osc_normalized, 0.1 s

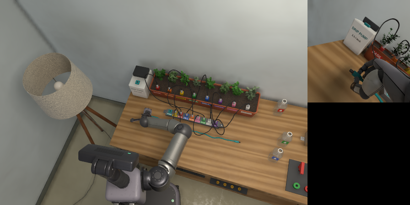R 556 -18 853, 10 24 -97, 97 -23 4, 0, tips 15 29 89, 16 48 90, 6 37 58, -8 34 52. Base. Camera -153 -326 2460, 44 14 -89, 2 -99 -15

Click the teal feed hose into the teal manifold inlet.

[0.010, -0.046, 0.026, -0.112, 0.016, 0.009, 0.99, 0.000, 0.000, 0.000, 0.000, 0.000, 0.000, 0.000, 0.000, -0.011, 0.000, 0.000, 0.000, 0.000, 0.000, 0.000]
